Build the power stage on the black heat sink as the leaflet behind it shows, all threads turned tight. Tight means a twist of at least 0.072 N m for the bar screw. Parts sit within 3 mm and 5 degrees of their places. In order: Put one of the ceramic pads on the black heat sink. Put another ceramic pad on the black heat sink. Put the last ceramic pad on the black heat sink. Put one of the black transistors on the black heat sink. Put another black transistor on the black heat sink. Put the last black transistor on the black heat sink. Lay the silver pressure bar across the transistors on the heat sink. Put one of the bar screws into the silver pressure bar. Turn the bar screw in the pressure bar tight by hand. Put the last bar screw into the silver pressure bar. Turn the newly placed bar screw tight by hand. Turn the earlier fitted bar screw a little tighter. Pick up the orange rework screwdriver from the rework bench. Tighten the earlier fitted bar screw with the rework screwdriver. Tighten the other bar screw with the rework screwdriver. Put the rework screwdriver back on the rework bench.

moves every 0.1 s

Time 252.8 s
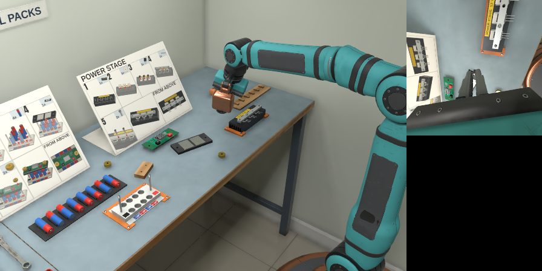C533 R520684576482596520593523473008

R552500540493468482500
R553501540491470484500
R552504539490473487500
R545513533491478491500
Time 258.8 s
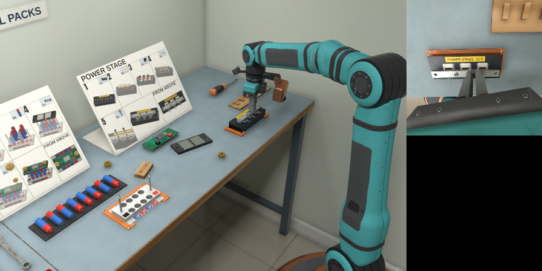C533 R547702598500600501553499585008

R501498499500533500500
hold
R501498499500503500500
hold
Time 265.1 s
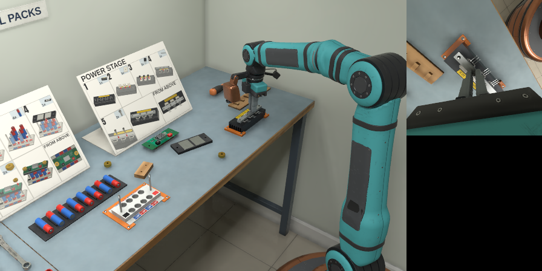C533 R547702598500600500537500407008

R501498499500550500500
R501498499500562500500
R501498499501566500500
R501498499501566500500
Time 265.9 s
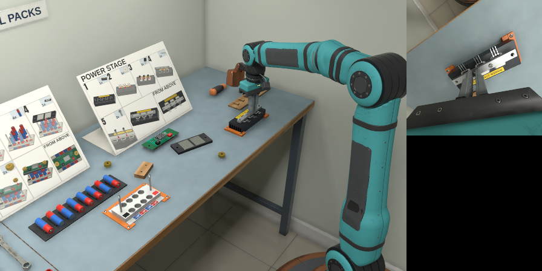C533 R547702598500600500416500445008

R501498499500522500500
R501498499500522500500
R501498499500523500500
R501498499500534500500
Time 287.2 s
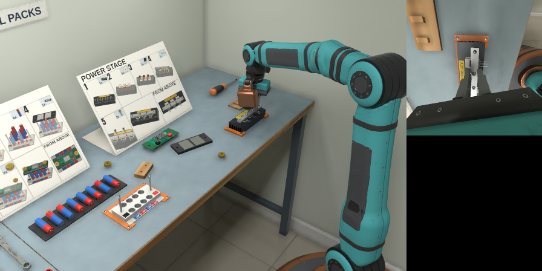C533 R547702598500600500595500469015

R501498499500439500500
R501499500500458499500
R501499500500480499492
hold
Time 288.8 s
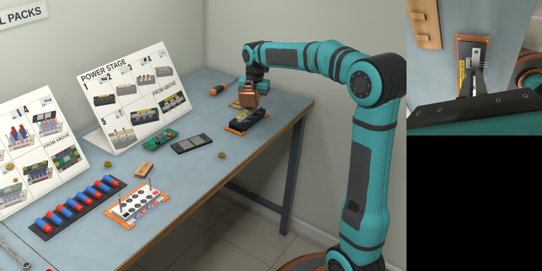C533 R547702598501600500589499455008

R500498499500564500500
R500498499501564501500
R500498499501564501500
R501498499501564501500
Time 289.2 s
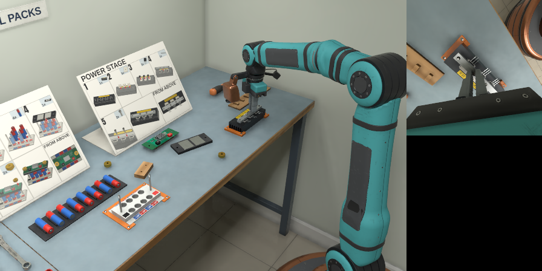C533 R547702598500600500529500404008

R501498499500564500500
R501498499500564500500
R500498499500564500500
R500498499501564500500
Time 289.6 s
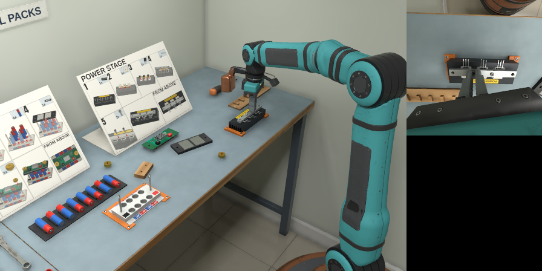C533 R547702598500600499451500413008

R501499499501564500500
R501499499501564500500
R501499499501550500500
R500499499500528500500
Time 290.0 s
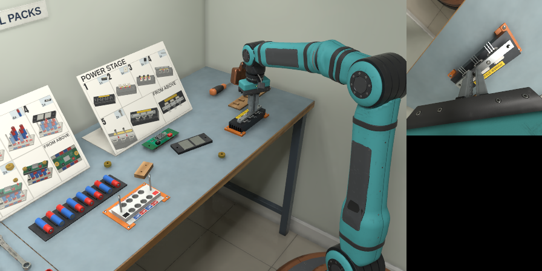C533 R547702598500600500406500466008

R501499499500510500505
hold
hold
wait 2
R501499499500500500490
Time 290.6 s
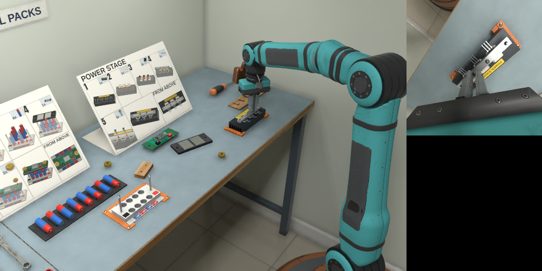C533 R547702598500600500405500470008

hold
hold
hold
R501499499500504500500
R501499499500520500500
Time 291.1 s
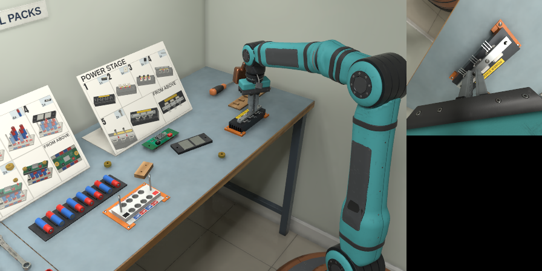C533 R547702598500600500404500473008

R501499500500538500500
R501499500500550500500
R501499500501553500500
R501498499501553500500
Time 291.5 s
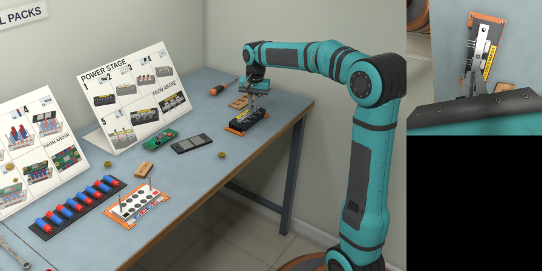C533 R547702598500600500405500533008

R501498499500553500500
R501498499500554500500
R501499499500550500500
R501499499500533500500
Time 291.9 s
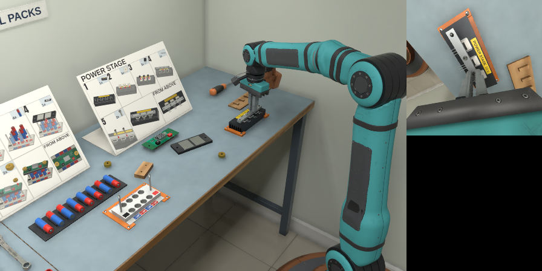C533 R547702598500600501444499583008

hold
hold
hold
R501499499500501500510
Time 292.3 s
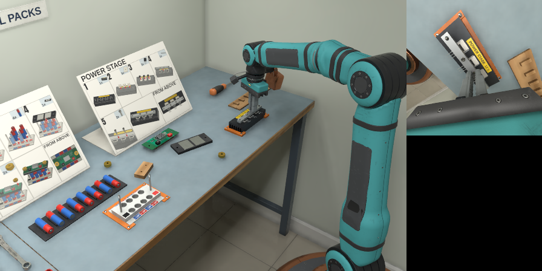C533 R547702598500600500449500586008

R501499499500501500507
R500498499500500500500
R500496499500490500500
R500493499500476499500
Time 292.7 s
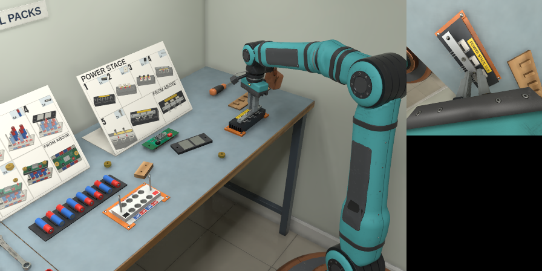C533 R547702598500600500444500583015

R500492498500461499500
R499493497500451500500
R498495496500446500500
R497496495500444500500
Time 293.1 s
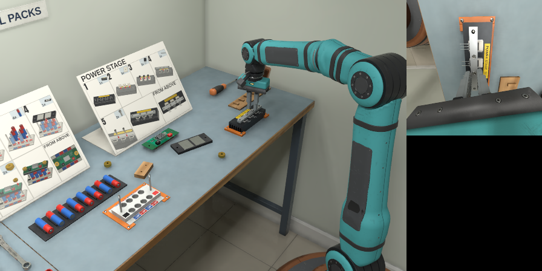C533 R546700597501600500407501536015

R496497494500443500500
R496498493500443500500
R496498493499443501500
R496498492499443501500
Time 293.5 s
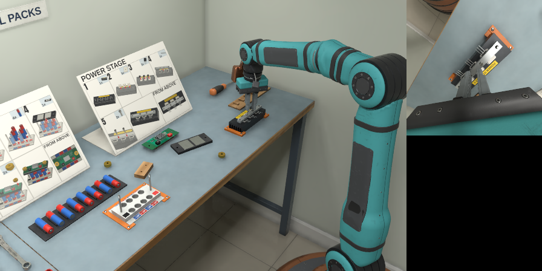C533 R545699595501600500406501466015

R495498492500443500500
R494499491500443500500
R494499492500443500500
R495500492499443500500
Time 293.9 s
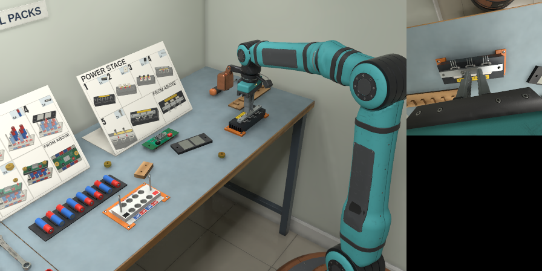C533 R542699593501600500452501412015

R496500493499444501500
R497502494499445501500
R498503496500458501500
R499505497500477500500
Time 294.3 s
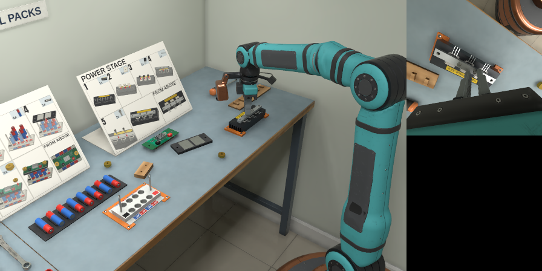C533 R541701591500600500511500401015

R500505498500492500500
hold
hold
R501498499500500500492
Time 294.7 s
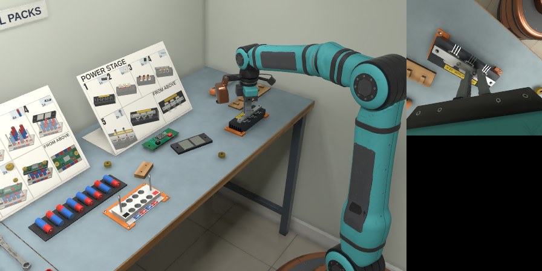C533 R541702591500600500515500401015

hold
hold
hold
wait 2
R500499499500523500500
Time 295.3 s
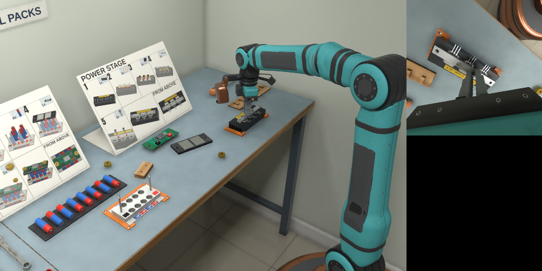C533 R541702590501600500513500401008

R500499499501545500500
R501499499501561500500
R501499499501564500500
R501499499500565500500
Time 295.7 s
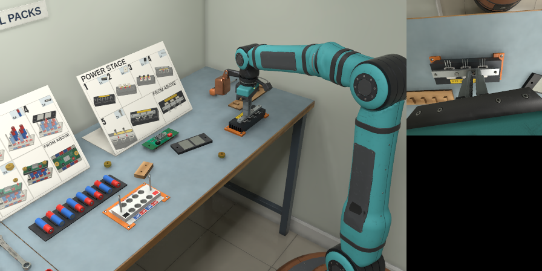C533 R541702591501600500444500417008

R501499499500565500500
R501499499501554500500
R501498499501533500500
hold
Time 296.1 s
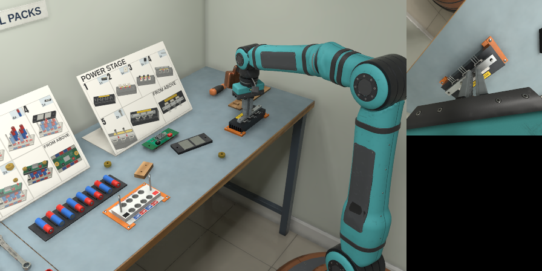C533 R541702591501600500407501463008

hold
hold
hold
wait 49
R500498499500503500500
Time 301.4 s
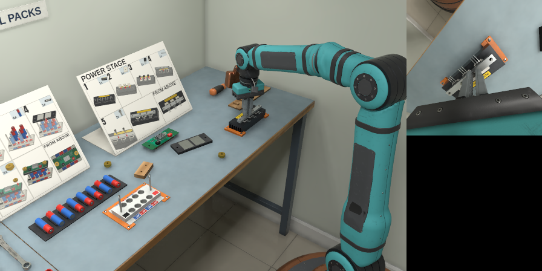C533 R541702591501600500407501463008

R500498499500521500500
R500498499500542501500
R501499499500558501500
R501499499501563500500
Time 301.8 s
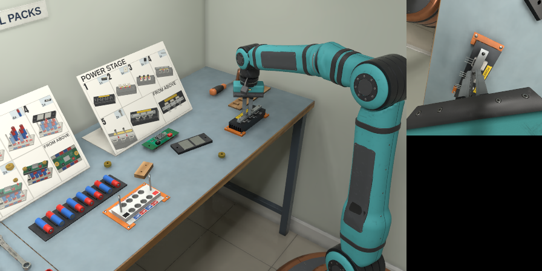C533 R541702591500600500401500514008

R501499499500564500500
R500499499500565500500
R500499499500557500500
R500499499500536499500
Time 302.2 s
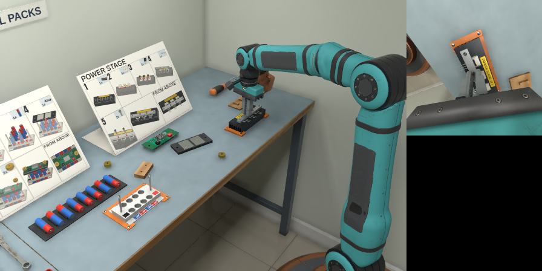C533 R541702590500600500438500578008

hold
R501499500500503500500
hold
hold
R501499500500500500506
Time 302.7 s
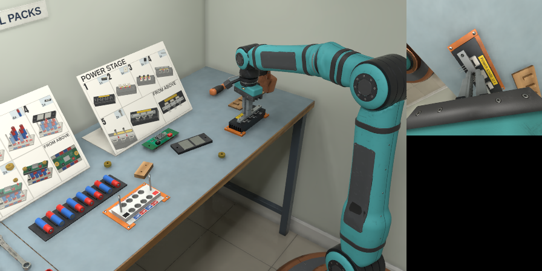C533 R541702590500600500443501582008

hold
hold
R501498499
hold
hold
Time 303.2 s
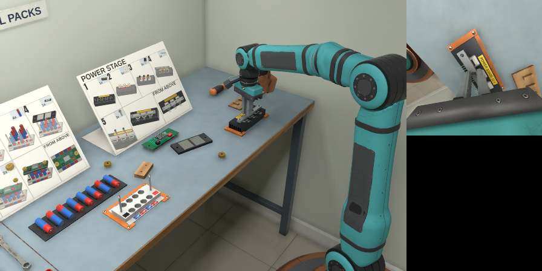C533 R541702591501600499443501582014

R501499499501499500486
hold
R501499499500500500500
hold
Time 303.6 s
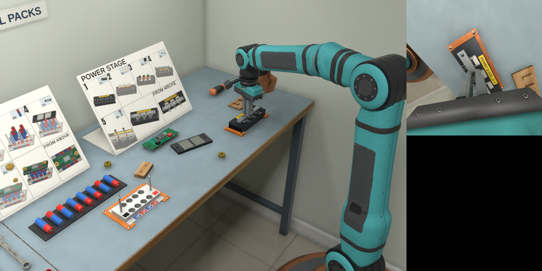C533 R541702591501600500443500582008

R501499499500509500500
R501499499500529500500
R501499499500548500500
R500499499500560500500
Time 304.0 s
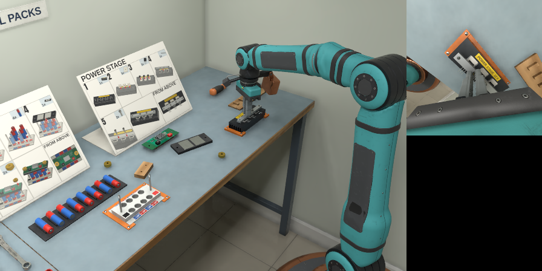C533 R541702591501600500470500595008

R500499499500563500500
R501499499501564500500
R501499499500555500500
R501498499500535500500
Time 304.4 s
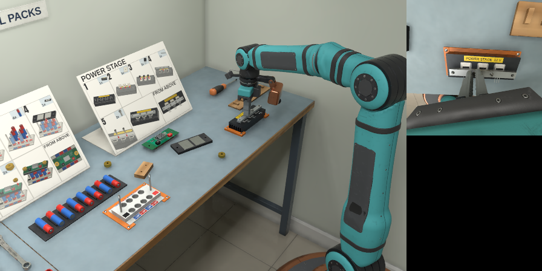C533 R541702591501600500545499589008

hold
hold
hold
R501498499500500500510
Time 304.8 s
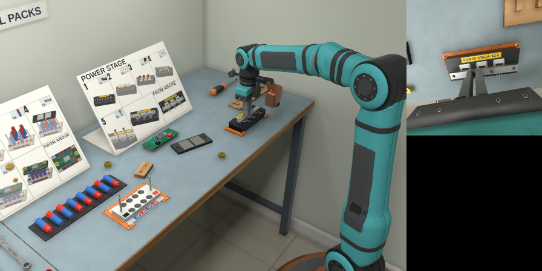C533 R541702591501600500556500583008

hold
hold
hold
hold
R501493500
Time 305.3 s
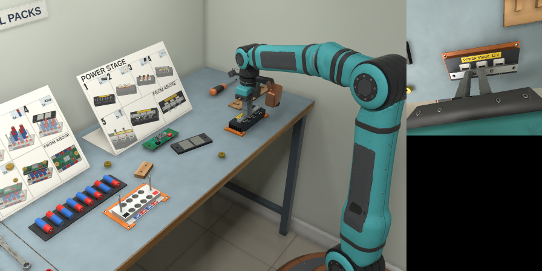C533 R541702590501600500556500583018

R500486500
R499473504502497500500
R497462511503493500538
R492460524507486499500
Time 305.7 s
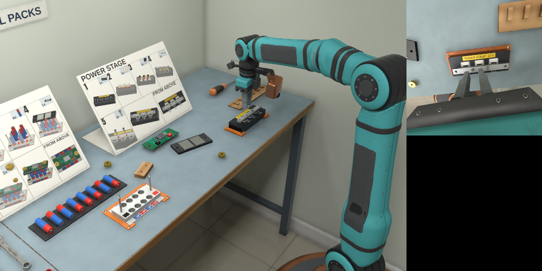C533 R540692593501600502552498586031

R487465538511480499500
R483476548514474499500
R481484553515471500500
R481491554514468500500
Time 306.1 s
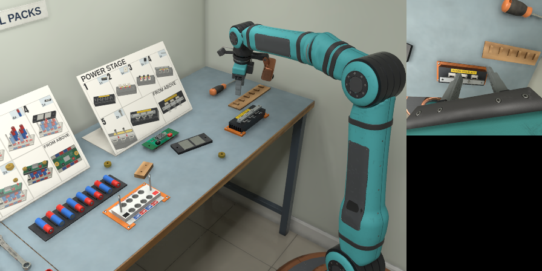C533 R533684610498598518522483596056

R481494554513467499500
R482497553511466496500
R482498552509467492500
R483500550507469487500
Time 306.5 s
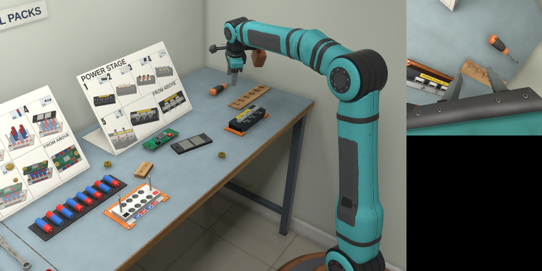C533 R526683629495596528479471594056

R483501548505472481500
R484504546505474477500
R485507544505476474500
R486514543505478473500
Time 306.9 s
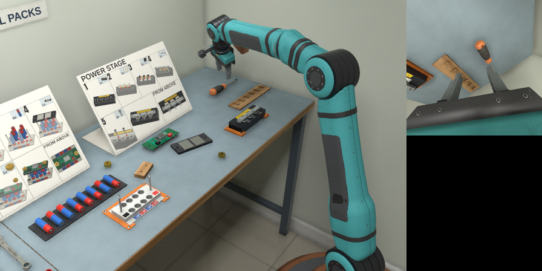C533 R520685646512593534443478579056

R486520541505481471500
R487528536505483473500
R489534529505485476500
R494533519503489484500
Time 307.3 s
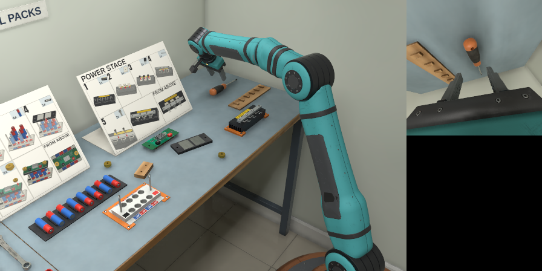C533 R515696659533584544423496564056

R498527510502494491500
R501516504
R501507500501499499500
hold
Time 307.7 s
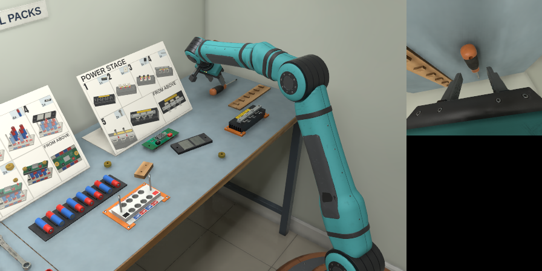C533 R515702661536581546421500561056

hold
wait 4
R501507500
R502516500
R502523500
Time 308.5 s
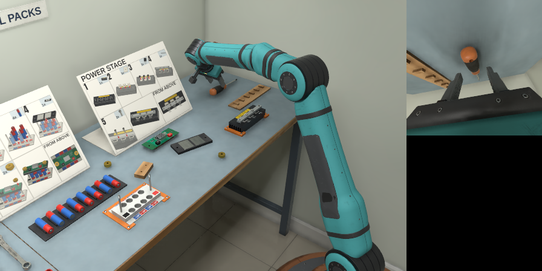C533 R515705661536581546421500561056

R501523499
R501517499
R501511499
R501504499
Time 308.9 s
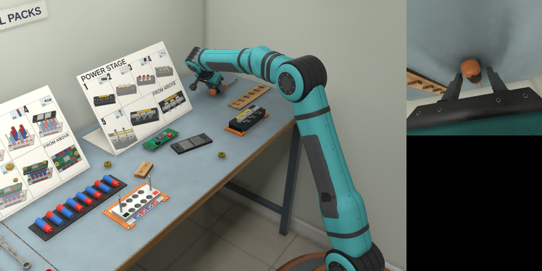C533 R515712661536581546421500561056

hold
hold
R501498499500500500460
R501498499500500500460
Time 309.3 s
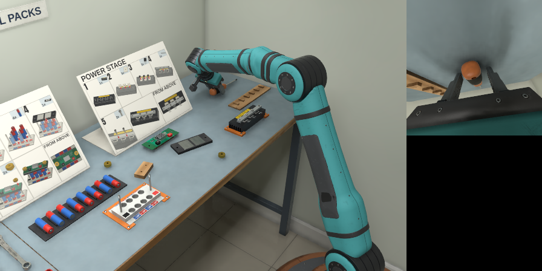C533 R515713661536581546421500561046

R501498499500500500460
R501498499500500500490
R501498499500500500490
R501498499500500500490
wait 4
R501488499
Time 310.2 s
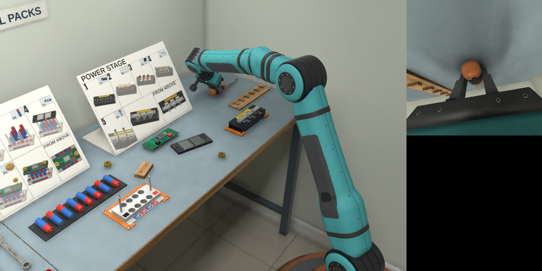C533 R515712661536581546421500561033

R502476498499500501500
R503459493496501504500
R505449489492501507500
R506446483488501511500
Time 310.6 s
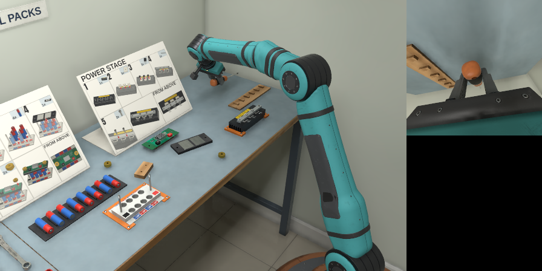C533 R516699658531586540421500562033

R507447480486500512500
R508452476485500513500
R508457475485500513500
R509462474484501514500
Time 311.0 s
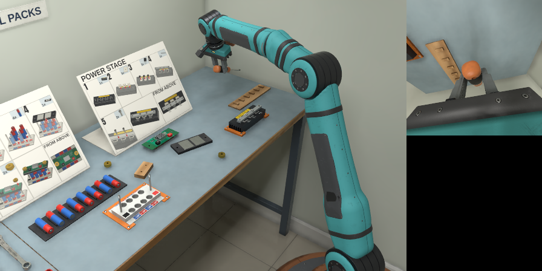C533 R519682650517596523422499562033

R509466473484501514500
R511469472484501514500
R510471471484501514500
R511473470484501514500
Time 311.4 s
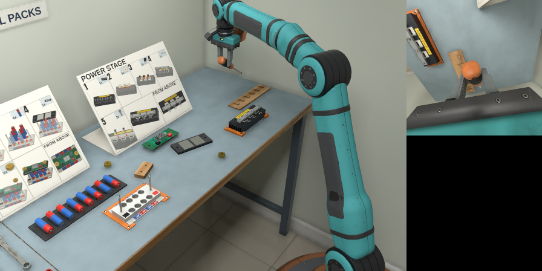C533 R522671640499600503423497563033

R511475469484501513500
R512477468484501513500
R512478467484501514500
R512480466484501514500
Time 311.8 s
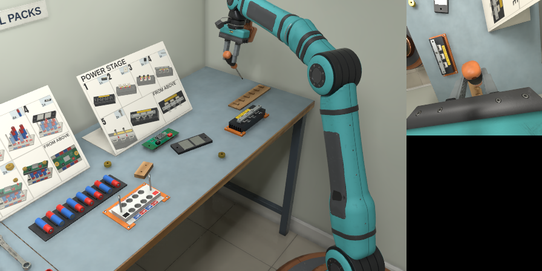C533 R526663629482597484424497565033

R512481465483500514500
R513482464483500513500
R514483462484501513500
R515485460484501513500
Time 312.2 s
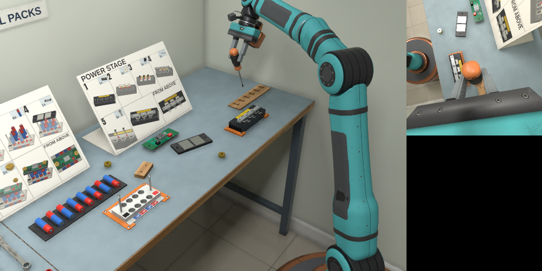C533 R530657616467588465425498566033

R516485457484501514500
R518488454484501514500
R519491451484501513500
R518500452485500511500
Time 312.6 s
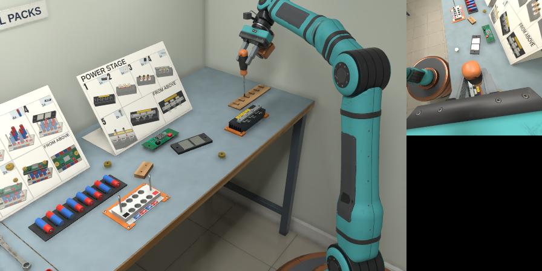C533 R536653600452572450426498567033

R516508457488500510500
R512516470492500506500
R508518482496500503500
R503514492
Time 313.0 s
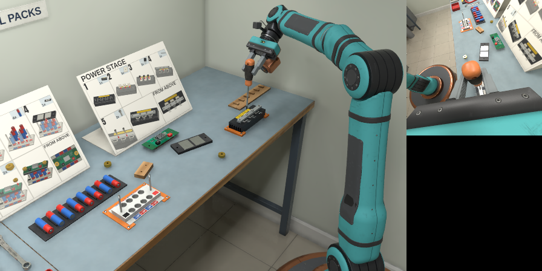C533 R540658590447563443426498567033

hold
hold
hold
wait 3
R501499499500502500500
